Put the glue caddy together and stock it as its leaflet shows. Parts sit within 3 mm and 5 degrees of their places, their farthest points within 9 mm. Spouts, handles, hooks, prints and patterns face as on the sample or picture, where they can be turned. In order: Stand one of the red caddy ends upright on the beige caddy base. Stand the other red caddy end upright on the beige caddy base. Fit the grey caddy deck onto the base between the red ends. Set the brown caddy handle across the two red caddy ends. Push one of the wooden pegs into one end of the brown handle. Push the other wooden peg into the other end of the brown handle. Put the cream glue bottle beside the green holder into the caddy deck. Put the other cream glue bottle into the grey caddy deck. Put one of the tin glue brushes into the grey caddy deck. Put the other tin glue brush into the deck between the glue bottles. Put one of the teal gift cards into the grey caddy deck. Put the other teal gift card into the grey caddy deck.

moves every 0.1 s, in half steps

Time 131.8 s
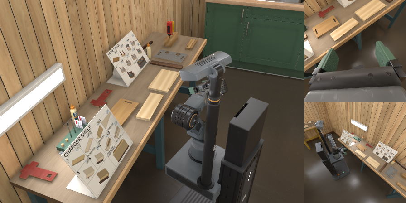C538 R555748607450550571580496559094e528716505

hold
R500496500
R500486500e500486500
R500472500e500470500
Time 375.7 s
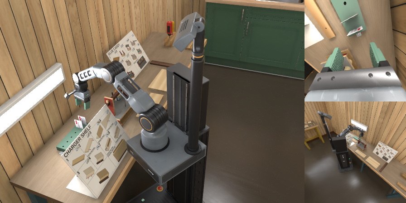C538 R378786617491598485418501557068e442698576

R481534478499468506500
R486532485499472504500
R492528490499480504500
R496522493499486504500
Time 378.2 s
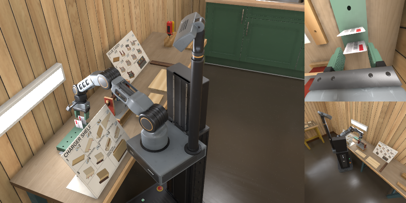C538 R375803612491598482408499539059e436708578

R500500500500500500497
hold
R500500500500500500497
hold
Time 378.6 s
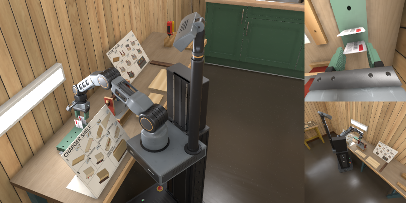C538 R375803612491598482408499539054e436708578

R500500500500500500497
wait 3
R500484500
R500470500
R500460500
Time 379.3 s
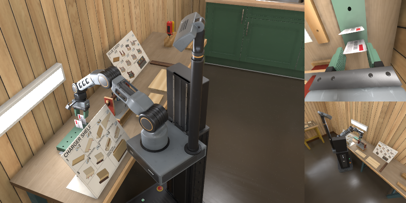C538 R375800612491598482408499539054e437707577

R502458500500502500500
R502454500500508500500
R507448503498516500500
R522432505498526498500
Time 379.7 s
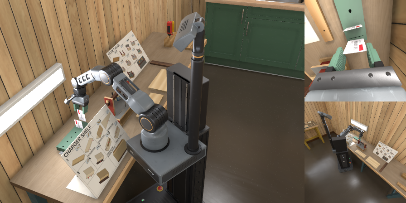C538 R376789613489598482412499547054e440701576

R535416509497532497500
R547410510499532496500
R556412510500532498500
R560414513498530498500
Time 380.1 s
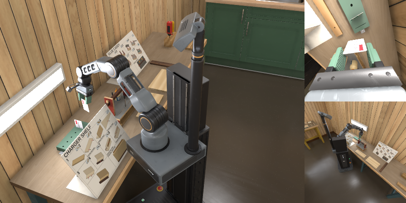C538 R386770615486598484425500566054e450688572

R564416512497530497500
R567420514499530496500
R570424513499530496500
R577430516499530496500
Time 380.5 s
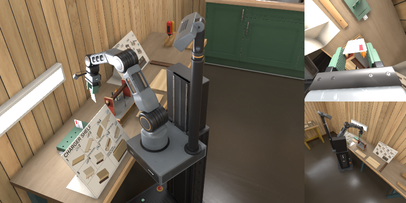C538 R401753618485598486442502581054e462677567

R583438516501532496500
R590452517501534494500
R596468516500534492500
R596492518502536491500
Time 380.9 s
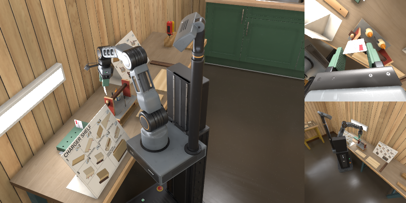C538 R420744622486599491464504593054e473670561

R594512516503536493500
R582534511501536494500
R567552508501536496500
R548568504503538497500
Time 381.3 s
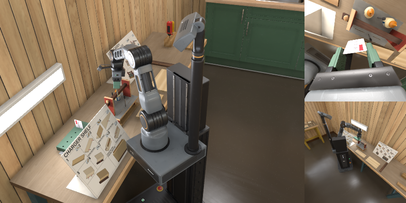C538 R435751624487599495487504599054e479668558

R534576499504538501500
R523580495502536502500
R515580495503536503500
R505576497503536503500
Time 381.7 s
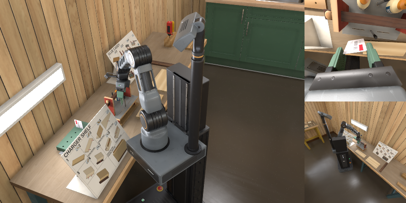C538 R441769624485599501517501598054e479669561

R500568498505536505500
R494556501505532505500
R492544502505526505500
R495530503505518503500
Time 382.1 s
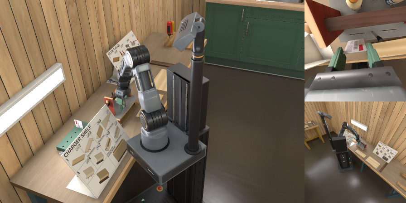C538 R440781624482598508538499593054e477672566

R498518502502512502500
R500508500500508502500
hold
R500500500
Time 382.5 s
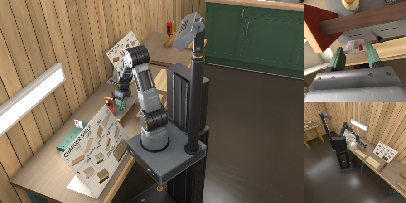C538 R440782624481598510542499591054e476672567

hold
R498502502
R492508510
R487516515
R488522511
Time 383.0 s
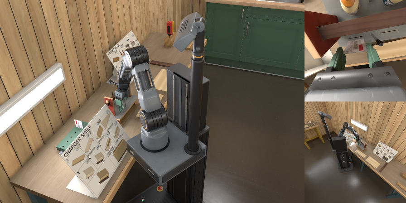C538 R438784626481598510542499591054e475674569

R495520505
R500518500
R502516500
hold
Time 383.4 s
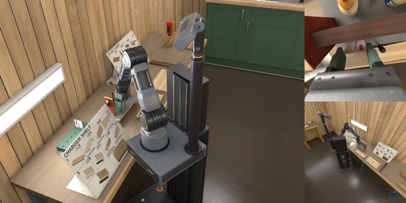C538 R438788626481598510542499591054e473675572

hold
R500500500
hold
R500502500
R500514500
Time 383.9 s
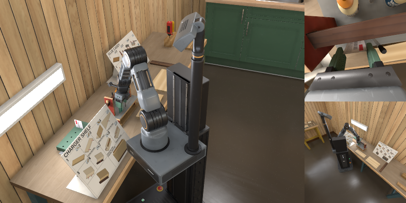C538 R438789626481598510542499591054e473676572

R500526500
R500536500
R500538500
R500534500
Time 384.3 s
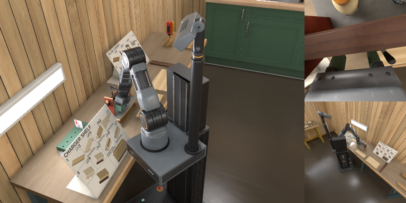C538 R438797626481598509542499591054e471679576

R500528500
R500520498
R500514500
R500508500
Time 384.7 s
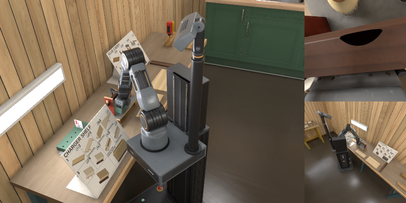C538 R438801626481598510542499591054e470681579

hold
hold
R500502500500498498506
hold
R500502498500500500500
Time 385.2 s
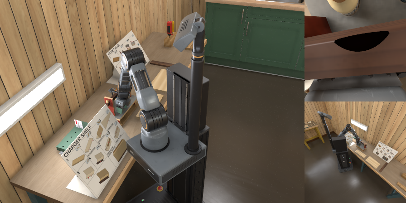C538 R438801627482598509541499591055e469682579

hold
hold
hold
R502492500
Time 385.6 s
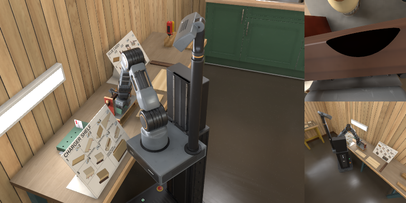C538 R438801626481598510542499591060e469682579

R504478499
R506464499
R506454499
R505458497
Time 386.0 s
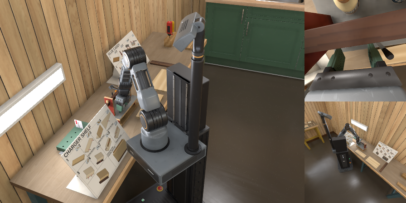C538 R439793626481598510542499591060e472678575

R505466497
R503480497
hold
R500498500
hold
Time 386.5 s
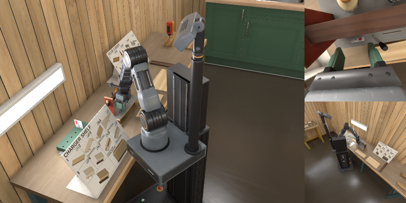C538 R439789626482598510542499591060e474675572

hold
R504488491500492500508
R508474480500484498500
R510458469502476498500
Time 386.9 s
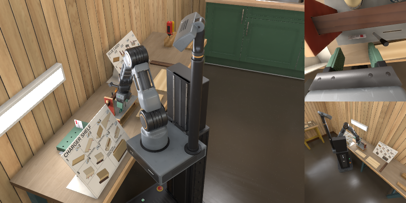C538 R441785623482598508535499594066e475674569

R504446464502468500500
R495438468502464500500
R484438475502462500500
R468442485502462502500
